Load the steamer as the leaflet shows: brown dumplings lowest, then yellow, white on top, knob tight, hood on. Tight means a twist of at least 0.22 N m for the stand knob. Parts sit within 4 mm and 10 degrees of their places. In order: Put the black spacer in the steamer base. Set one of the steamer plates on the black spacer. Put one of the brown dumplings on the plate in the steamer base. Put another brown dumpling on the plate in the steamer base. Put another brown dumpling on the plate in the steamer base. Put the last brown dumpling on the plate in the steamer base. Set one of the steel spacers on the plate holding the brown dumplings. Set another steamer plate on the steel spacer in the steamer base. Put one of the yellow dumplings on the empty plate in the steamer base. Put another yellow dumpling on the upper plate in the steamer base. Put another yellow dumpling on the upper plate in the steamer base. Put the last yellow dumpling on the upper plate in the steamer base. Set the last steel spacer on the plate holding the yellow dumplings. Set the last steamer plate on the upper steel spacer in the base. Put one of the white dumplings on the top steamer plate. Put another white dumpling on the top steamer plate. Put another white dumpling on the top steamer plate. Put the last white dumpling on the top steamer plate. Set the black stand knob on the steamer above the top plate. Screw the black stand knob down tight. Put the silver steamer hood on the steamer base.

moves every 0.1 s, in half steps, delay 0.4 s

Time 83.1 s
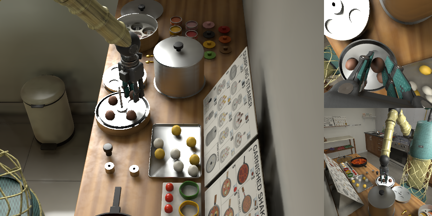C545 R464816591500600500580499440033e401662554

R500516500
hold
hold
hold
R500498500500500498510
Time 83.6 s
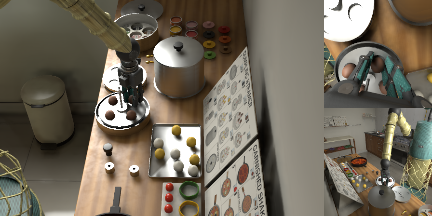C545 R463824593499600500581500442033e404668556

hold
hold
hold
R500486502
R498460502
R502442494
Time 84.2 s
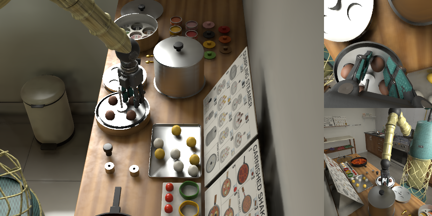C545 R463824593500600500581500442044e404668556

R509442480
R517456464
R525476449500502502500
R527490443
R523494443500502500500
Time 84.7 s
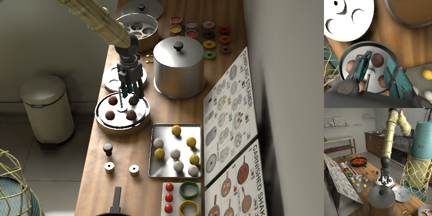C545 R463816592501600500581499442043e401663555

R522498435
R526504419500502500500
R524512403500504500500
R519520393500504500500
R509522394500504500500
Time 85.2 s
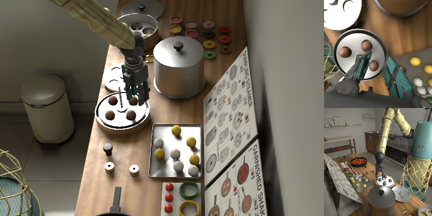C545 R470810579500600500581500441043e400660543

R499522394
R491520396500502500500
R485522394500504500500
R479522396498504498500e492506432
R474522403498504498500e488504436
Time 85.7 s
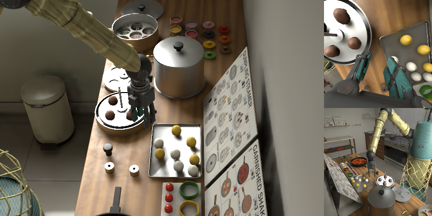C545 R475813552500600500579501438043e403663525

R472518417e489502446
R474512437
R481506460
hold
R498500498
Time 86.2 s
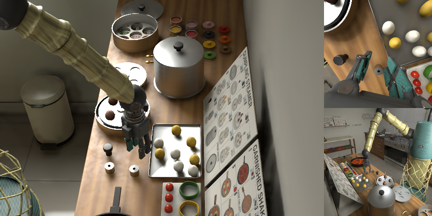C545 R471820523500600500577500436043e401665506

R500500502500502502500
hold
hold
R502514502498500498508
R502530504
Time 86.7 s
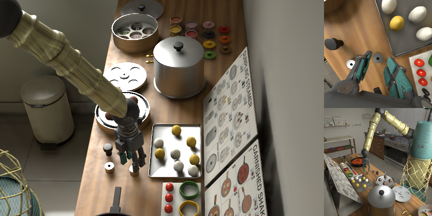C545 R467822513500600500577500436043e400665499

R502532504500500500500
R500528502
R498526500
R498522502
R498512502
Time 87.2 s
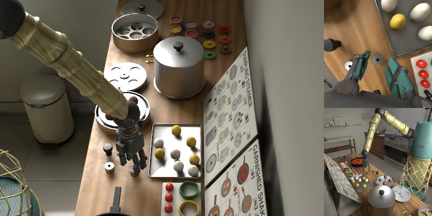C545 R467825514500600500576499435051e401667501

R500502502
hold
hold
R500498500500500500460
R500498500500500500460
